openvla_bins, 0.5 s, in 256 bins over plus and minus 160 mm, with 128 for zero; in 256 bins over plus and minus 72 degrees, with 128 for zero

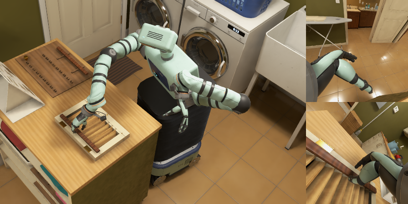R -367 139 1781, -16 59 79, -83 35 -43, 16, tips 13 20 104, 13 60 105, 5 36 59. L 86 95 1616, -66 73 19, -70 -69 19, 81, tips 13 10 103, 18 -89 104, 3 -89 105. Base. Camera 1505, 10 -67 -74

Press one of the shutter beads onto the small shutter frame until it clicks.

128 127 127 119 141 134 51 128 128 128 128 128 128 128 128 129 128 128 128 128 128 128 255 128 128 128 128 128 128 128 128 128 128 128 128
